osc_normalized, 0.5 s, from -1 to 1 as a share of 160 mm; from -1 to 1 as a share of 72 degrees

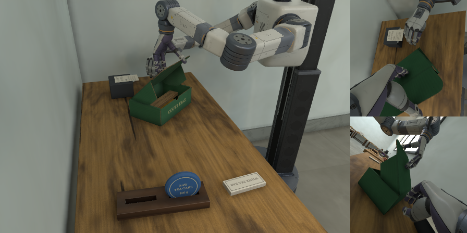R 614 17 86, 13 59 -79, 16 78 61, 14, tips 15 32 124, 21 61 125, 4 61 125, -12 62 122, -27 64 109. L 545 199 207, -43 30 -85, -69 49 53, 96, tips 15 12 123, 21 -104 125, 4 -106 126, -12 -107 122, -27 -102 104. Base. Camera 606 1280 607, -5 -86 -51, -100 6 0

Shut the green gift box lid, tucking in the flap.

[0.160, 0.384, -0.185, 0.010, 0.008, 0.007, 0.71, 0.000, 0.000, 0.000, 0.000, 0.000, 0.000, 0.000, 0.000, 0.000, 0.000, 0.000, 0.000, 0.000, 0.000, 0.000, -0.021, 0.017, -0.126, -0.071, -0.104, -0.009, -1.00, 0.000, 0.000, 0.000, 0.000, 0.000, 0.000, 0.000, 0.000, 0.000, 0.000, 0.000, 0.000, 0.000, 0.000, 0.000, 0.000, 0.000, 0.000]
